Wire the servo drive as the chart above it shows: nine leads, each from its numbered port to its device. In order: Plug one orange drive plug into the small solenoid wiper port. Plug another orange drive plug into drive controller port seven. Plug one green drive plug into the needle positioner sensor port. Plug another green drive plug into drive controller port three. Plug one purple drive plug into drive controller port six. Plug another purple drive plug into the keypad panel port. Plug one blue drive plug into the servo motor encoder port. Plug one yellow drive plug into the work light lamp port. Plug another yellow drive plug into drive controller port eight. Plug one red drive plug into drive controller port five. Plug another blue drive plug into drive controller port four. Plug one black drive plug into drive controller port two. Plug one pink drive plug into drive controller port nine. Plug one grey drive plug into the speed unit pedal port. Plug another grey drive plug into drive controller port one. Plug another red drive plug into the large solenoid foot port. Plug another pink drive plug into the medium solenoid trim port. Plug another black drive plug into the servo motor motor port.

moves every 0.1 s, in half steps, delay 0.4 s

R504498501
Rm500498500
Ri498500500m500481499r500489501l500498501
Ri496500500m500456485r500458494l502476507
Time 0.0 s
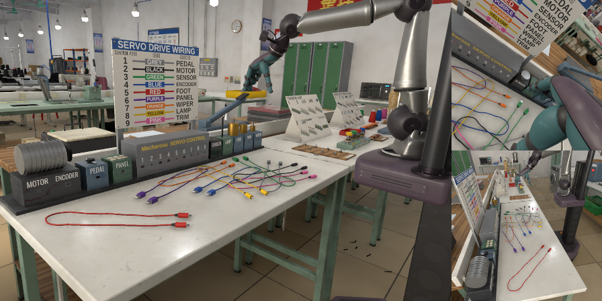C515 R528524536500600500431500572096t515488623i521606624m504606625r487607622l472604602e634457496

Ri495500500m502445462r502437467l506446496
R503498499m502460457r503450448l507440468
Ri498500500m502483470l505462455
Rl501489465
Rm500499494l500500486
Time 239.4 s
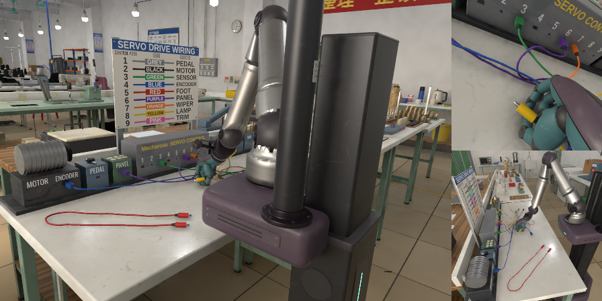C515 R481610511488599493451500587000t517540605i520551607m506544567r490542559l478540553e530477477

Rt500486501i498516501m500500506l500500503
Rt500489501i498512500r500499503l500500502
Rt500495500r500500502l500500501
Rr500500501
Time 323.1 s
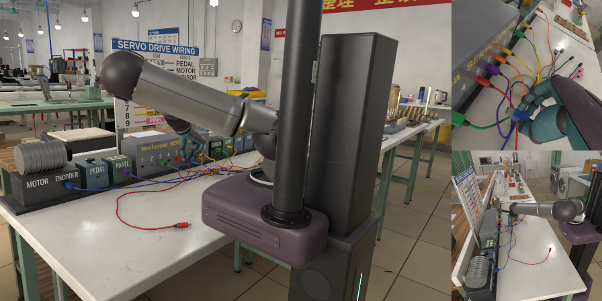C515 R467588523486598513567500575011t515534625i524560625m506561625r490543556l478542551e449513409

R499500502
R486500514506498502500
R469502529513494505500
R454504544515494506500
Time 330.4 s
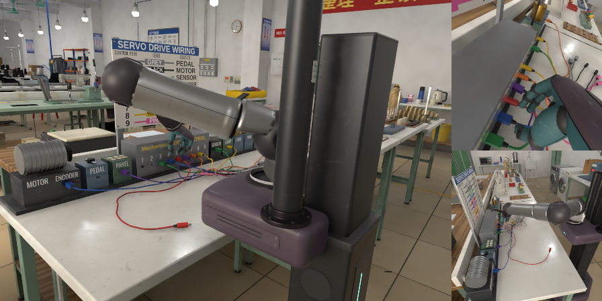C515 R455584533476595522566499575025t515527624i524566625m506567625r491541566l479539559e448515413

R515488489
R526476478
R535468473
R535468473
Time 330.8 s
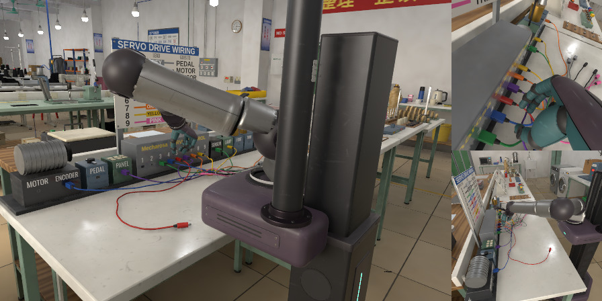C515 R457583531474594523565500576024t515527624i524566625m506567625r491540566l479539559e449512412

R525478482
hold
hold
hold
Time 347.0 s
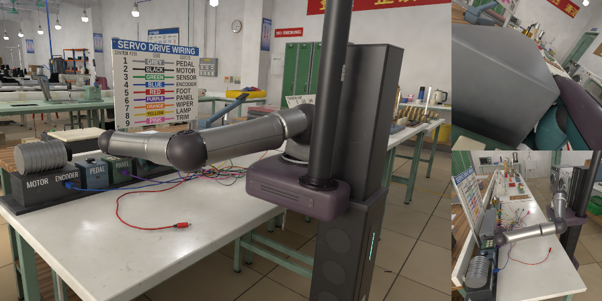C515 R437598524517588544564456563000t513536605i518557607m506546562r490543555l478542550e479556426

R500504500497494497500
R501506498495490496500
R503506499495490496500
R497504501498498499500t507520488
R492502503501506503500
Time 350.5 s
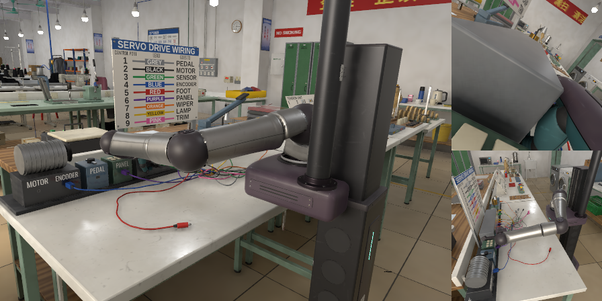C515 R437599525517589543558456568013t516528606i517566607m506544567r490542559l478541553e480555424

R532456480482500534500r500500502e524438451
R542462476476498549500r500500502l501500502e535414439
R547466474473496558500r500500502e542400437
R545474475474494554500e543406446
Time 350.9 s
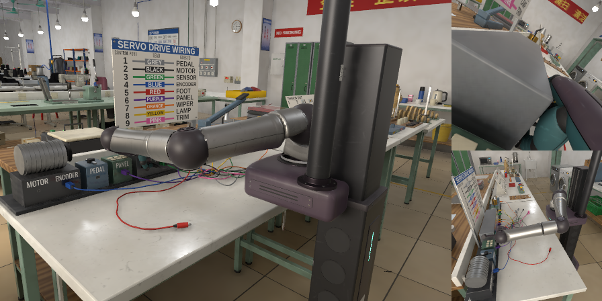C515 R437595524515589542559458569011t517528606i517566607m506544573r490540563l478540557e480553423

R536480480480494544500
R524488488489496528500
hold
hold
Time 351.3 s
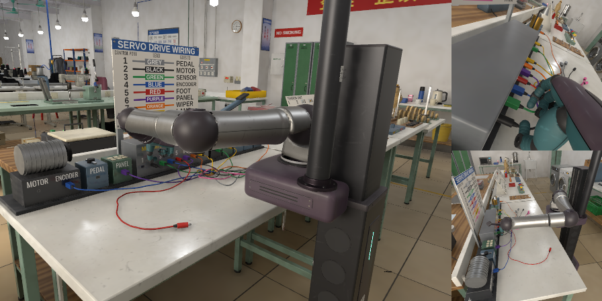C515 R442589520490595529566484574011t517529606i517565607m506544574r490540566l479539559e485541414

hold
hold
R531500508498516499500t500497500i500503500
R562504516496532499500
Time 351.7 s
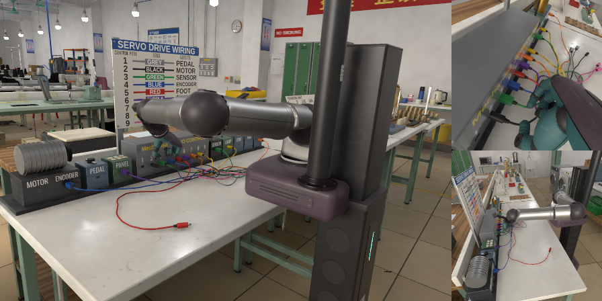C515 R445588518474594523565500576011t517529606i517565607m506544574r490540566l479540559e490531409

R602504526497550497500
R627504533495562496500
R646500539495572496500e470512538
R654500540493576497500e463510550
R656500541493578497500
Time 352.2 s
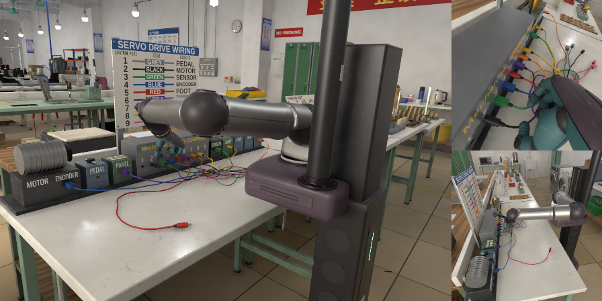C515 R451588519477594524573500569015t517526606i517568607m506544574r490540566l479540559e489531410

R658500542493578497500
R657498543492578499500
R657498543494578500500
R657498543493578501500e452500625
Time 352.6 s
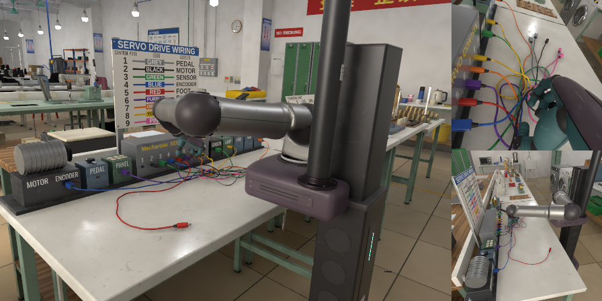C515 R475588526489595528594500535015t517526606i517568608m506544574r490540566l479540559e483532418

R659498544493578501500
R659498544493578501500
R659500544493578501500
R660502542492578503500
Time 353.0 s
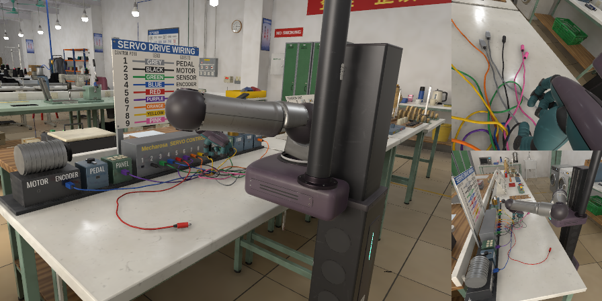C515 R501589533502597526600501491015t517526606i517568608m506544574r490540566l479540559e475531435

R656508541494576504500e509502699
R640530537496568505500e522518688
R618552532497558503500
R592566524497544501500
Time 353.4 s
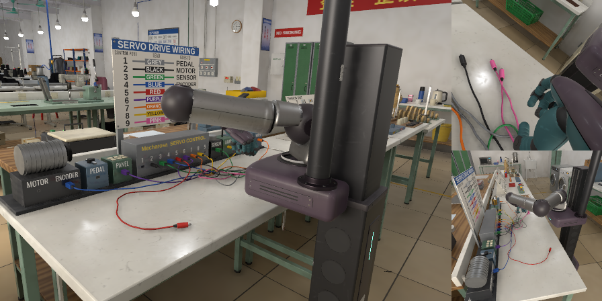C515 R527589541511598519586500449015t517526606i517568608m506544574r490540566l479540559e470530463

R566566518499532502500
R539548509
R520526504
R509508499500502500500
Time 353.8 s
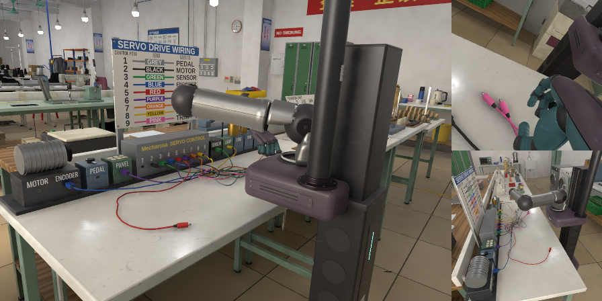C515 R547592546514598512563500423015t517526606i517568608m506544574r490540566l479540559e472532486

hold
hold
hold
R513512510500512500500
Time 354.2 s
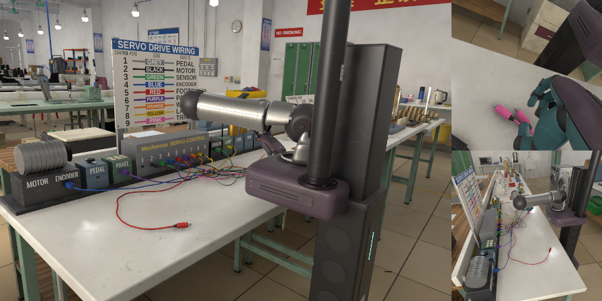C515 R555601548515598509552500414015t517526606i517568608m506544574r490540566l479540559e476536498

R525524519500522500500
R532534523500526500500
R530538521499524502500
R521536513e521524539
R514532508
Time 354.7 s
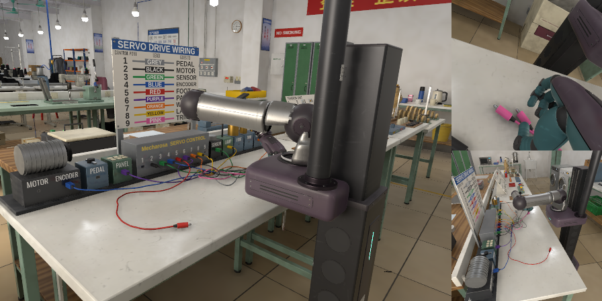C515 R556602549516598509549500413015t517526606i517568607m506544574r490540566l479540559e478537502

R506522500
hold
hold
Rt500505500i500495500
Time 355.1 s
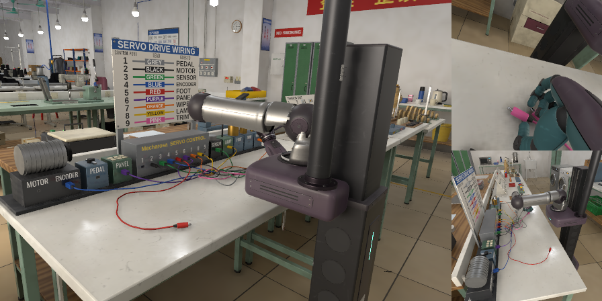C515 R560609552516599506538500408015t517526606i517568608m506544574r490540566l479540559e482541509

hold
Ri500495500
Ri500495500
Ri500495500
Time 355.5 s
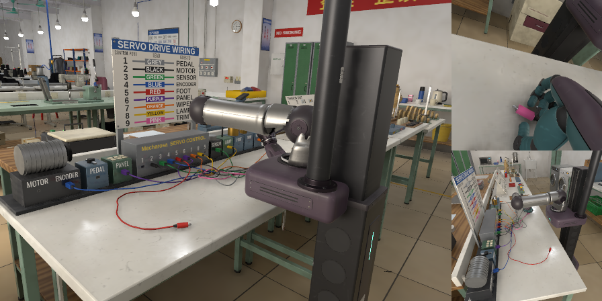C515 R561610552516599506538500407015t517526606i517568608m506544574r490540566l479540559e482542510

Rt500502500i500495500
Rt500503500i500495500
Rt500504500i500495500
R502500501t500501499i500498499
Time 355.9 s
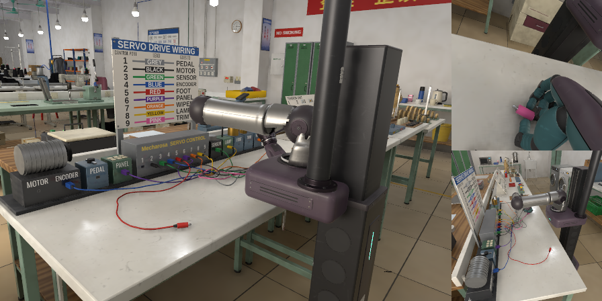C515 R561610552516599506538500407007t517531606i518561608m506544574r490540566l479540559e482542510

Rt501505497i501495496m500500498r500500498l500500498
Rt501509495i502491494m500500497r500500497
Rt501510495m500500497r500500497l501500497
Rt501510496i502490495m500500497r500500497
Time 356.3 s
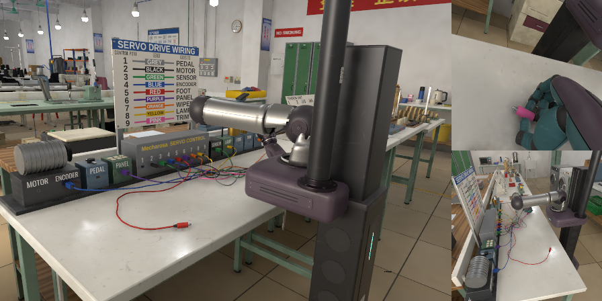C515 R561610552516599506538500407003t517532607i518558608m506544574r490540566l479540559e482542510

Rm500500497r500500497l501500498
Rm500500497r500500497l500500498
Rt501506497i501492496m500500497r500500497l500500498
Rm500500497l500500498
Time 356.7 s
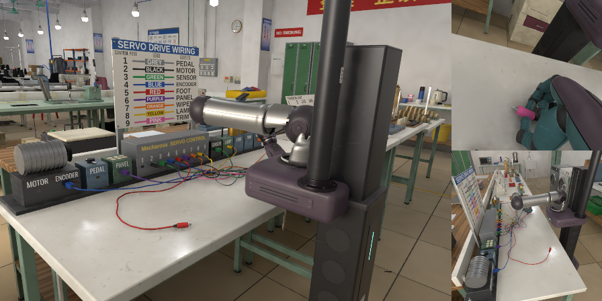C515 R561611552516599506538500407002t517534605i519557607m506544571r490540563l479540557e482542510

Rm500500497r500501497l500501498
Rm500500497l500501498
hold
hold
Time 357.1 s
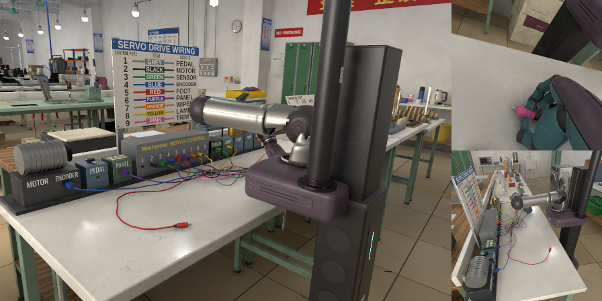C515 R561611552516599506538500407002t517534606i518557608m507544567r490540560l479540554e482542510

R501478498t501510495i502489494m500501499r499501499l500501499
R498456499502496501500
R485426500504486501500t501509496i502490495r500501499
R469408503506470502500t501506497i502493496r500502499e474446442
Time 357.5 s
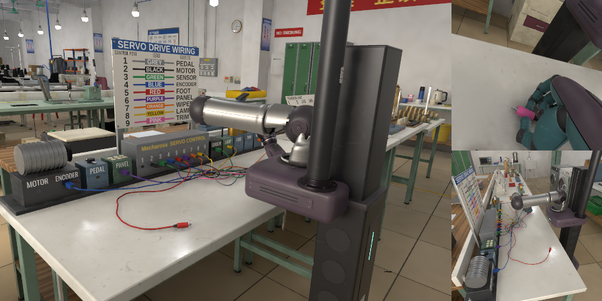C515 R561611552516599506538500407002t518534606i518557608m507544563r490541557l479541552e482542510

R448402505509450506500e464440412
R433410506510436508500t501507497i502491496e458444389
R422438506509426510500e462450379
R420466507509422510500i500492496
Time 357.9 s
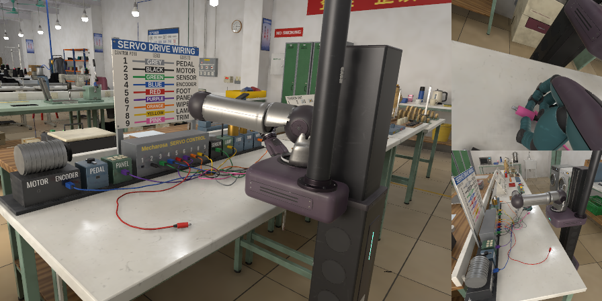C515 R560603552515599508542501409002t518534606i518557608m507545563r490542556l478542551e481538508

R419488509508420512500
R418496510507418514500
R418498512507418516500
R418498512505418515500e504452420
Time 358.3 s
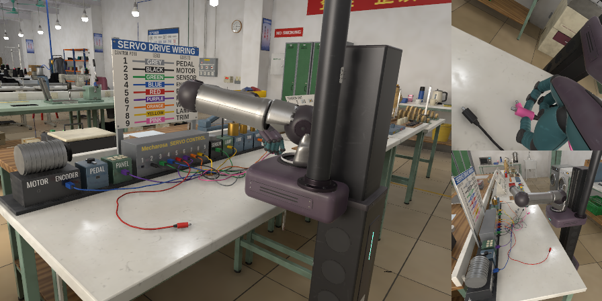C515 R548590554506598517571508430002t518534606i520557608m507545563r490543556l478542551e475529492

R418500512503420514500
R419500513502420516500
R419500515500420517500
R419500515498420516500t501508496
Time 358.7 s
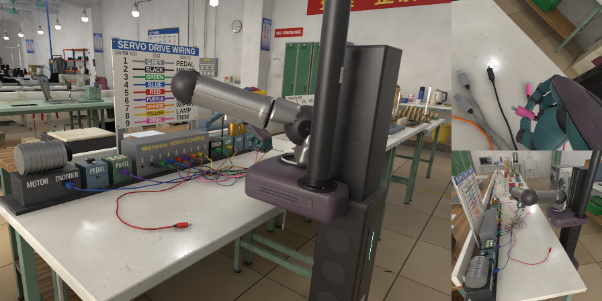C515 R532589556487597519595518475002t518534606i518557608m507545563r490543556l478542551e473519472

R421504516496422516500t501507497e530434495
R424510517495426513500t501509496i502491495
R431520516496434511500t501510495i502489494
R441528513496442511500t502512493i503488492
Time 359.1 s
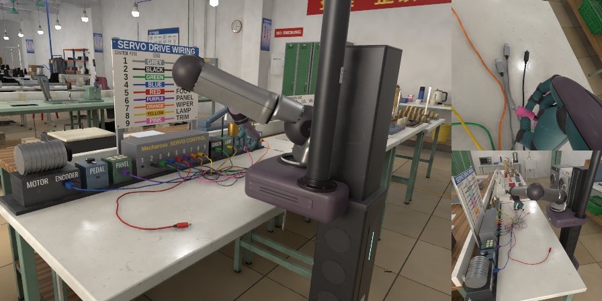C515 R519589558473596511596526514002t518534606i518557608m507545563r490543556l478542551e475511466

R449532510494450509500t502514492i503486491
R460530510495460507500t502515492i503485491
R474522507498474506500t502516491i503485490
R486512503499486504500t502514493i503486492
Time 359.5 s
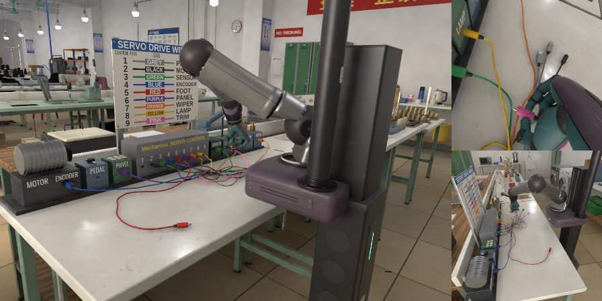C515 R506591559465593495580533550002t517534606i518557608m507545563r490543556l478542551e480501467

Rt501510495i501490494
Rt501506497i501493496
hold
hold
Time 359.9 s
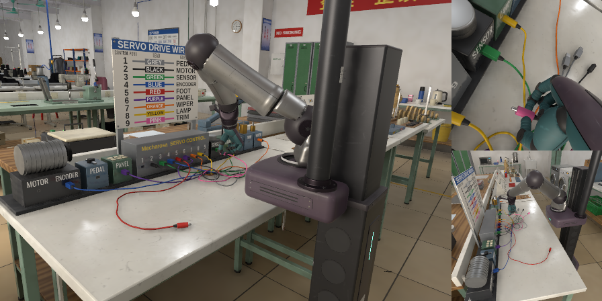C515 R499596560463592484566537565001t517534606i519557608m507545563r490543556l478542551e483497472

R479506520502500501500t501506497
R456512540505500504500e484532519
R436518558e478544528
R432518561504500506500e478546532
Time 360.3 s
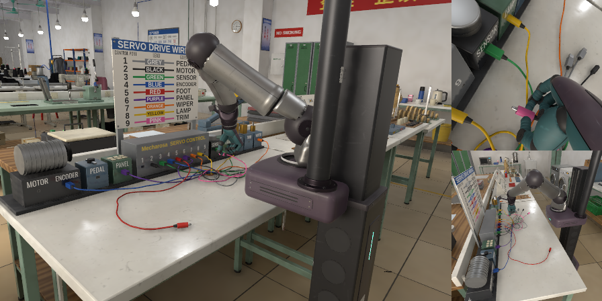C515 R499596560463592484565538566002t517534606i518557608m507545563r490543556l478542551e484496473

R442512552
R459506538503500503500t501507496i502491495
R475502525t501506497i502492496
R483500515
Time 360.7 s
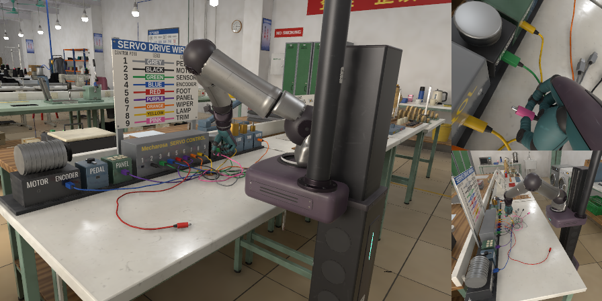C515 R491598567462591486564537567002t518534606i518557608m507545563r490543556l478542551e481500475

R489500511
R493500508
hold
R496498505t502508496i501490494
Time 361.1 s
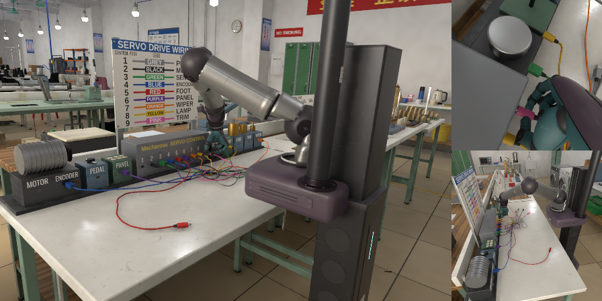C515 R484599573461591487564537567002t518534606i519557608m507545563r490543556l478542551e479505479

Rt502510495i501489493
Rt502511494i501487492
Rt503513494i503486492
Rt503514493i502484491
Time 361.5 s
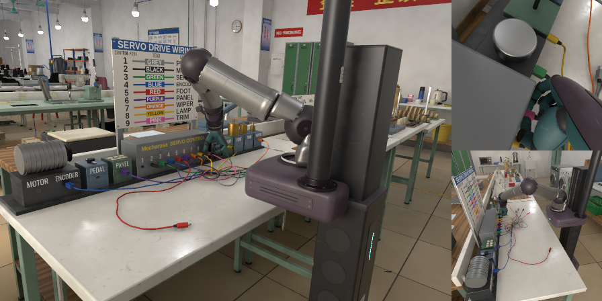C515 R483600574461591487564537567002t517534606i519557608m507545563r490543556l478542551e479506480

Rt503515493i499484490
Rt504515492
hold
hold
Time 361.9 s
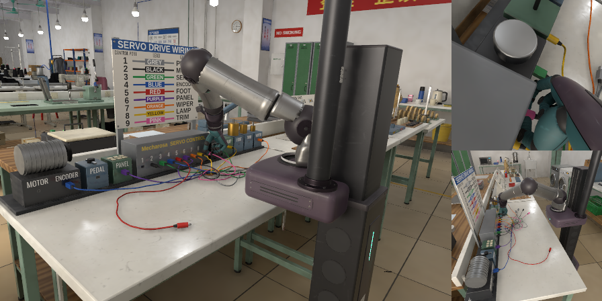C515 R483600575460591487564537567001t517535605i520557608m507545563r490543556l478542551e479507480

hold
hold
hold
Rt504519490i503480486
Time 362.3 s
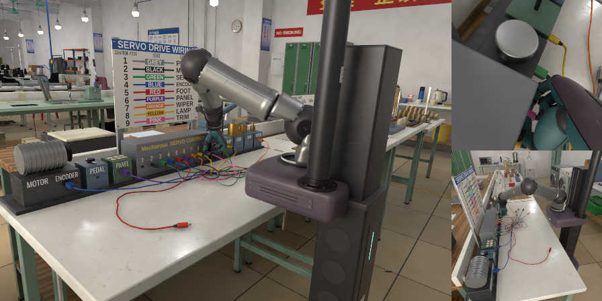C515 R483600575461591487564537567001t517535605i519557608m507545563r490543556l478542551e479507480

Rt505519489i504480485
Rt505521488i504478484
R497498501500502500500
R495496502
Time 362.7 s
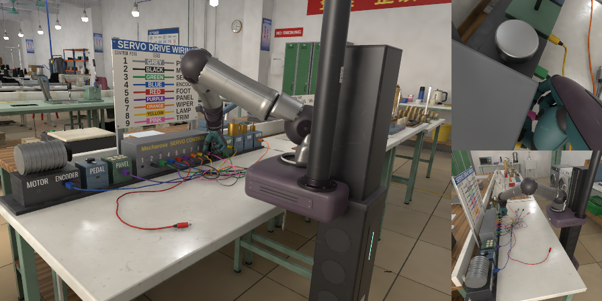C515 R483600575461591487564537567001t517535605i519557608m507545563r490543556l478542551e479507480

R490496503498504499500
R490496504
R487498506
R488496508500502500500
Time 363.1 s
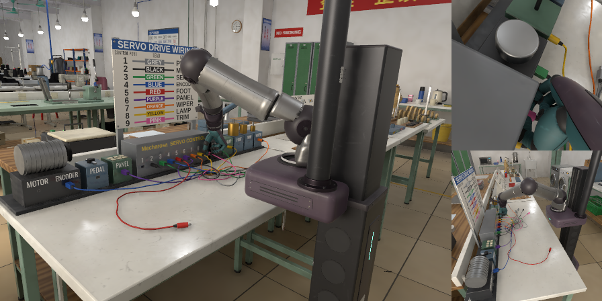C515 R482600575461591487564537567001t517535605i519557608m507545563r490543556l478542551e479507480

R486496509
R486496509
R486496509
hold
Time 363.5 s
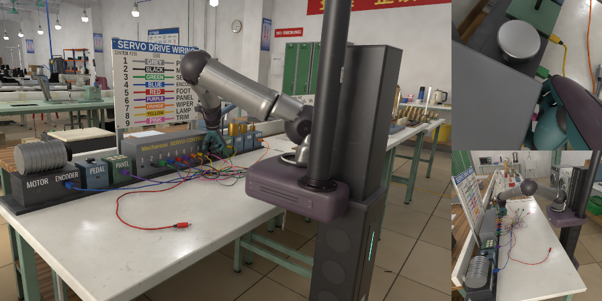C515 R482599575461591487566538565000t516536605i518557608m507545563r490543556l478542551e478508480

hold
Rt506520490
hold
hold
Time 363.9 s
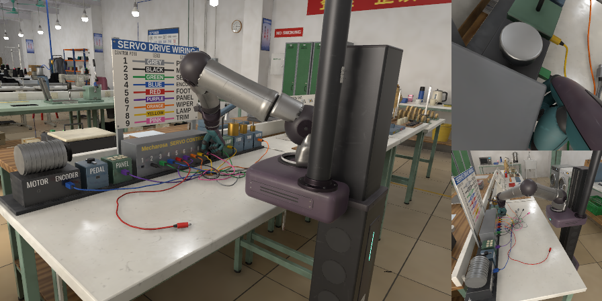C515 R481599576461591487566538565000t516536605i518557608m507545563r490543556l478542551e478508480

R495498502
R500500500
R505500498502496501500
R508500497
R508500497i505478482
hold
Rt504517493i504481486
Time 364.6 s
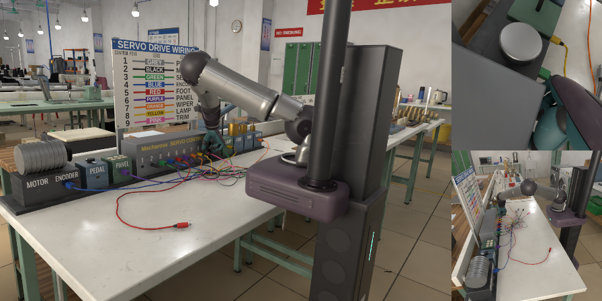C515 R481599576461591488566538565000t516536605i518557608m507545563r490543556l478542551e478508480

Rt503512495i503485489m500501499r500500499l500501499
Rt504514494i504483488
Rt504517492i504481486
R504500500t504520490i505479484l500499501
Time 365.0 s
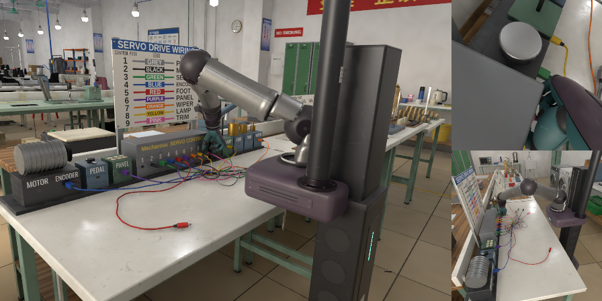C515 R481599575461591488565537566001t518535605i519557608m507545563r490543556l478542551e479507480

R502500501t504521489i506478483m500499501r500500501
Rt502511495i503488492l501500500
Rt501500500i500500501m500501500r500500499l500501499
Rt500498500i500502500m500501499r500500499
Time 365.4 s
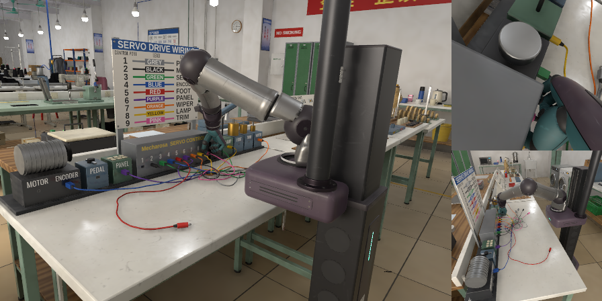C515 R481599575461591488565537566002t518535606i519556608m507546562r490543555l478542550e479507480

R502500501t501496500i500504499
Rt500493500i499508498m500499503r500499502l501499502
Rt499493501i499508499m500498507r500499504l501499503
Rt499498501i499504500m500499507r500498507l501498504
Rt499501500m500500506r500499505l501498506
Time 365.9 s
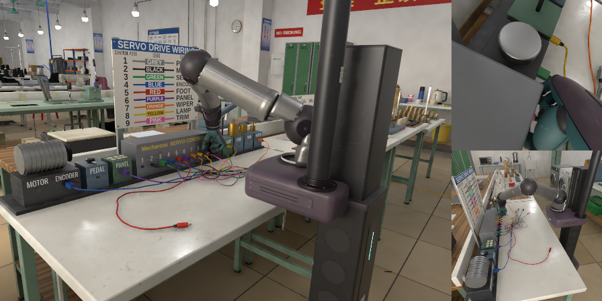C515 R481599575461591488565537566006t518532606i518559609m507546562r490543555l477543550e479507480

R504488500i500499500m500500505l500499503
R508472497t500501500m500499504r500500502l501498503
R513458490508498497500t500501500m500499503r500500502l501499503
R521454480521496491500e496490436
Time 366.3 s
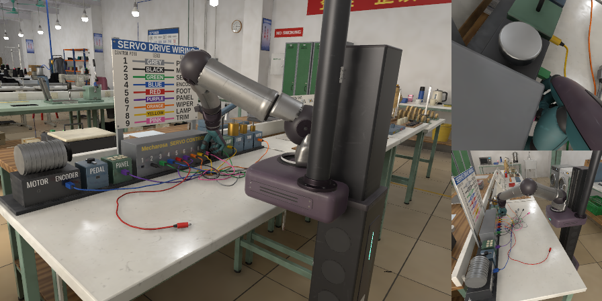C515 R481600575461591488565537566014t518527607i517566608m507544569r490541560l478541554e479507480

R527458470536496484500r500500502
R533466461546496482500l500500501
R533470461549496481500r500500502
R530476467545498484500r500499501
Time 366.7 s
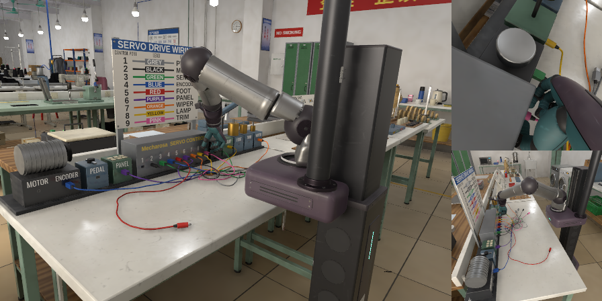C515 R483594574462592491565533568011t517528606i517566608m507543574r490541564l479539559e479505476

R522482477532498489500
R514490486519500495500
hold
R504498500503500499500
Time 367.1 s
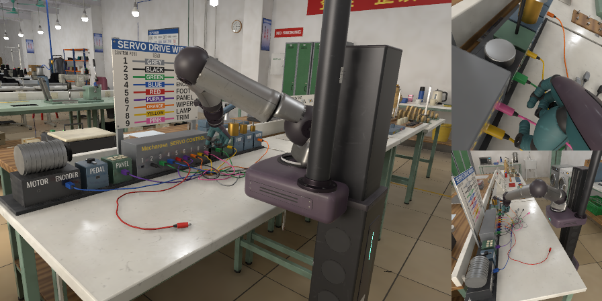C515 R488590570471595512566511575011t517529606i517565608m507543574r490541565l479539560e478506461

hold
hold
R515478489
R526456478
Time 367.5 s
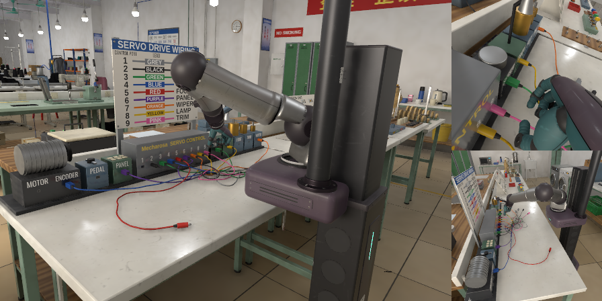C515 R490588568474594522566500575011t517529606i517566608m507543574r490540566l479539560e477510452

R535440471e523466464
R535442473
R525460482
R514478491
hold
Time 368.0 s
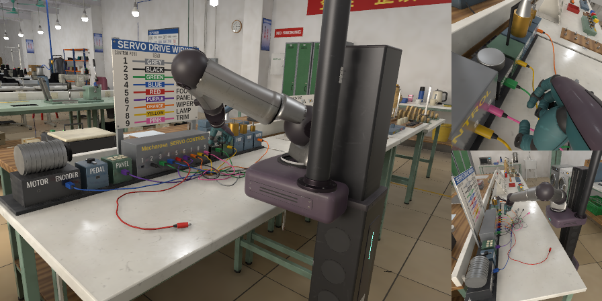C515 R491585567474594522565500576011t517529606i517566608m507543574r490540566l479539560e478508450

hold
hold
hold
hold
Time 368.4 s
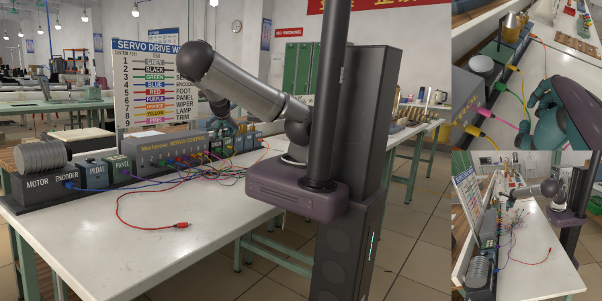C515 R495578563474594522565500576011t517529606i517566608m507543574r490540566l479539560e481504445

Rt500499501i500501502m500500501
Rt501493509i499509511m499501511
Rt501479517i500524517m498512533
Rt501470516i504533513m499542547
Rt499470508i507527505m501554538
Rt498479500i506512500m502548516
Rt497489498i503505499m501527502
